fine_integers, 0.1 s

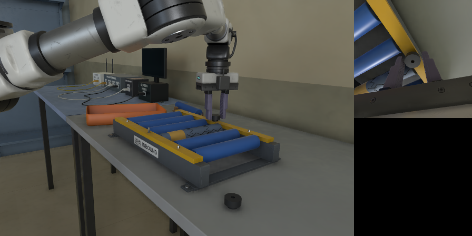R 781 39 876, 0 -2 -100, 99 -16 0, 34. Base. Camera 342 -560 1043, 45 86 -24, 89 -46 2
78099,3933,87579,23784,20316,-151,3359,0,0,0

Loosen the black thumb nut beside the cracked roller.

78090,3928,87579,26510,16565,3,2159,0,-2,-1
